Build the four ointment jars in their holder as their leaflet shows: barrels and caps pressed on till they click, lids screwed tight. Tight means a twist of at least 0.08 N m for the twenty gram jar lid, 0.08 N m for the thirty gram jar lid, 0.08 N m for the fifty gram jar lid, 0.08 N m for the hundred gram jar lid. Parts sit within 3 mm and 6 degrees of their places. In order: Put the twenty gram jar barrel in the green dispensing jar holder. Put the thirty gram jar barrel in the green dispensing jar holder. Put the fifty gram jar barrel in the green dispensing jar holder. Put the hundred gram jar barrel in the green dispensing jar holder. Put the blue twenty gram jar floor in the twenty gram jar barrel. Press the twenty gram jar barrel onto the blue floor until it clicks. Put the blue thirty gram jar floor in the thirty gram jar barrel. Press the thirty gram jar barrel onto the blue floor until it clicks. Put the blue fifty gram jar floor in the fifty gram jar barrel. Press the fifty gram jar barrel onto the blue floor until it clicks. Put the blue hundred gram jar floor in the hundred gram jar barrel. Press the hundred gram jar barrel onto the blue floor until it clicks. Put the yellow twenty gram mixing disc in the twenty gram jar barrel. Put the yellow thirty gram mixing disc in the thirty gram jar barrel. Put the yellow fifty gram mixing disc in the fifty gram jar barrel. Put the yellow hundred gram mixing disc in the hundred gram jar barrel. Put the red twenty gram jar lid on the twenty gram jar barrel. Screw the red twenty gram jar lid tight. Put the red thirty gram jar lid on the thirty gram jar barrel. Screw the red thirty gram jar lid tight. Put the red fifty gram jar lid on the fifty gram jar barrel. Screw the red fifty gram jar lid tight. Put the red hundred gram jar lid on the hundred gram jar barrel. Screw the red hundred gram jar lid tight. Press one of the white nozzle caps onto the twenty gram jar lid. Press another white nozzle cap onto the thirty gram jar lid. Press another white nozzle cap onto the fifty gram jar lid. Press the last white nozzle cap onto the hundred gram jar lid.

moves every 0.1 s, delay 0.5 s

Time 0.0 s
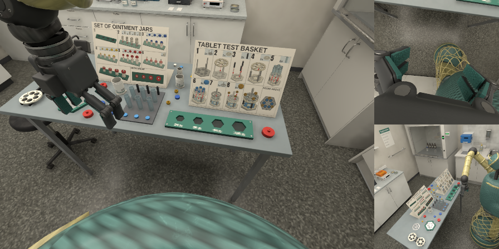C550 R443568318500600500593500463112e560480308 E521550

hold
E490500
E465501
E432502
E402503
E385503
E386503
E406502
E440501
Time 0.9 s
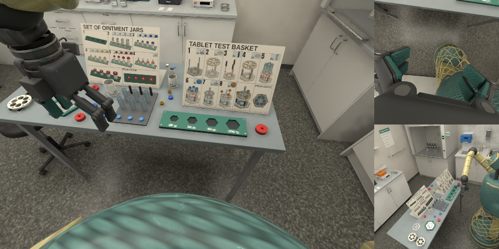C550 R433568311500600500597500475112e550480315 E514551

hold
hold
hold
hold
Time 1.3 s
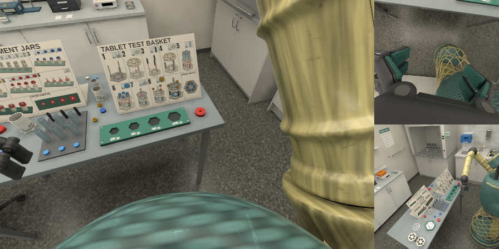C550 R404568272500600500597500523112e505479330 E486551

hold
hold
hold
R500497500e500497500
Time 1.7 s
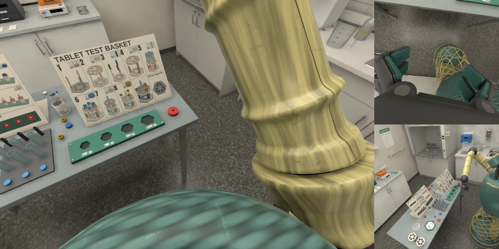C551 R400568262500600500594500533112e495479331 E480551

R500490500e500490500
R500483500e500483500
R500478499e500479500
R500473499e501478500
R500475500e501478500
R500478500e500479500
R500480500e500479500
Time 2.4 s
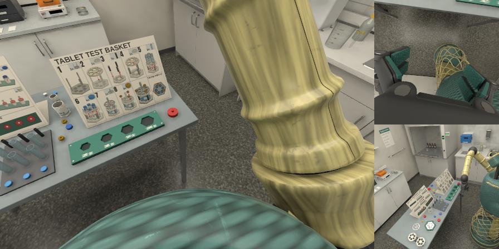C551 R400567262500600500594500533112e495479330 E480551

R500480500e500479500
R500479500e500479500
R500479500e500479500
R500480500e500479500
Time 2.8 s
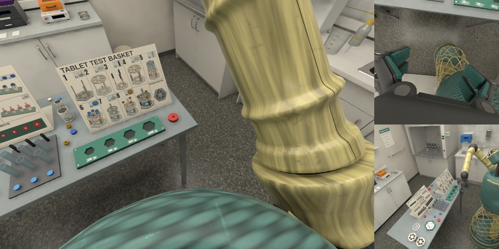C551 R400566262500600500594500533112e495479330 E480551

R500481500e500480500
R500485500e499481500
R500491500e498487500
hold
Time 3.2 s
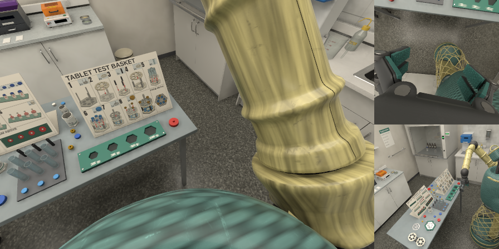C551 R400566262500600500594500533112e495479330 E480551

hold
hold
hold
hold
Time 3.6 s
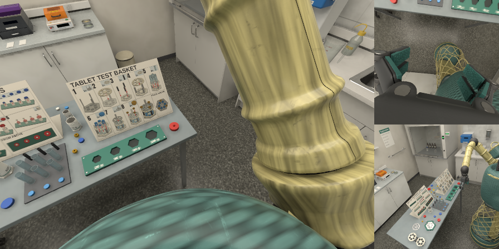C551 R400568262500600500594500533112e495479331 E480551

B500500502
B500500507
B500500514
B500500521
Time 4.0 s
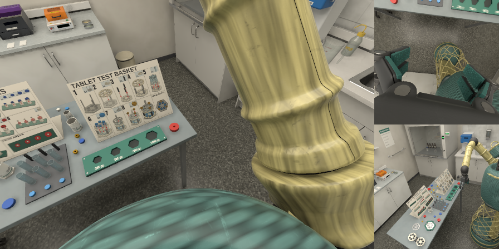C551 R400567262500600500594500533112e494479331 E480551

R499500499 B500500529
B500500536
R500500499 B500500542
R500500499 B500500548
B500500555
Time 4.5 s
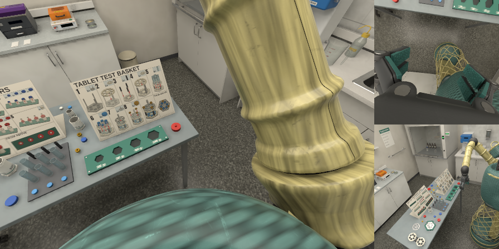C551 R400567262500600500594500533112e494479330 E480551

B500500560
B500500565
B500500569
R500500499 B500500573
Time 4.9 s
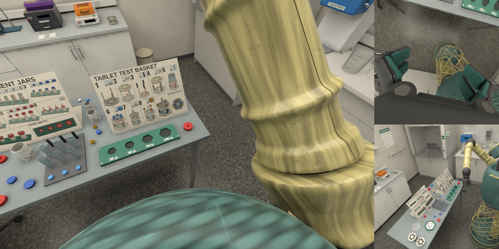C551 R400568262500600500594500533112e494479330 E480551

B500500576
B500500579
B500500581
B500500582
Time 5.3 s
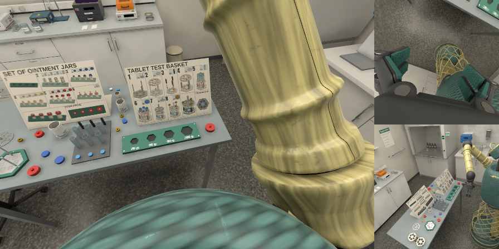C551 R400568262500600500594500533112e494479330 E480551

B500500582
B500500582
B500500582
B500500581
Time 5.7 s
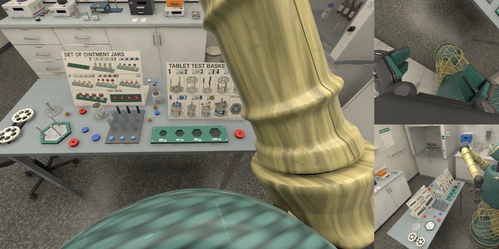C551 R400568262500600500594500533112e491479330 E480551

B500500578
B500500575
B500500572
B500500568
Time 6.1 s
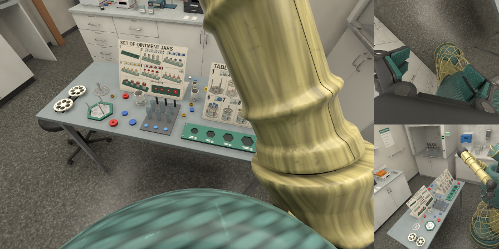C551 R400568262500600500594500533112e494479330 E480551

B500500563
B500500558
B500500553
B500500547
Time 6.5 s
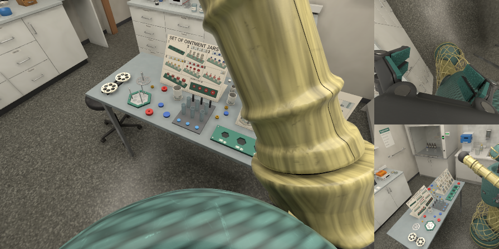C551 R400568262500600500594500533112e494479330 E480551

B500500540
B500500533
B500500526
R501499501 B500500519
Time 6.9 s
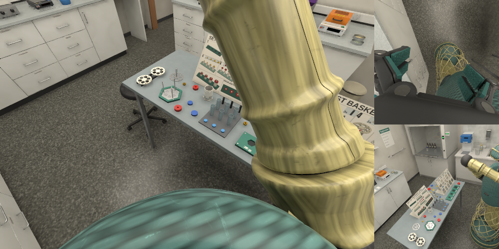C551 R400568262500600500594500533112e494479330 E480551

B500500512
hold
B504500501
R500500500 B512500499
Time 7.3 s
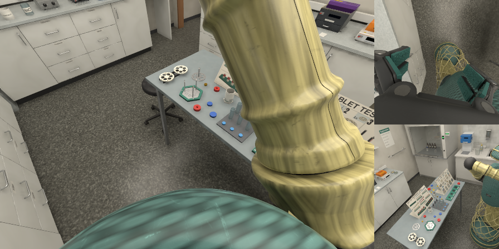C551 R400568262500600500594500533112e493479330 E480551

B521500499
B529500499
B536500499
B543500500
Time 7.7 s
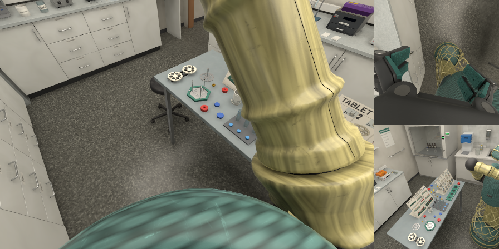C551 R400567262500600500594500533112e494479331 E480551

B550500500
B556500499
B561500499
B564500499
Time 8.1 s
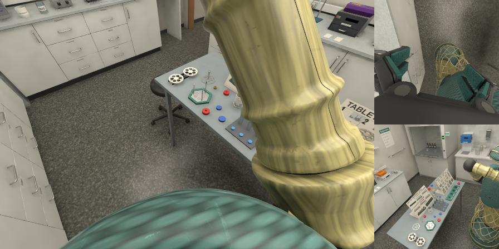C551 R400567262500600500594500533112e495479331 E480551

B566500499
B568500499
B569500500
B568500500
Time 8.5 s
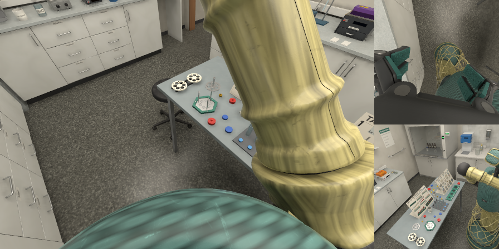C551 R400567262500600500594500533112e495479330 E480551

B565500499
B562500499
B559500499
B554500499
